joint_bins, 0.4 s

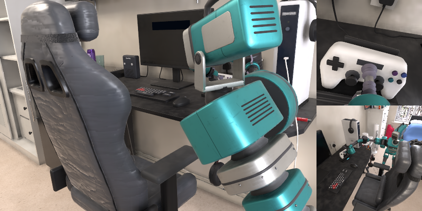R joints 154 59 -123 52 -136 91 -122, 486 -650 906, -18 -86 -47, -90 -6 44, 0. Torso joints 254. Camera -215 556 1203, 66 -69 -30, -73 -68 -6

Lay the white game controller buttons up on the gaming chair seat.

131 128 128 129 127 130 126 0 128
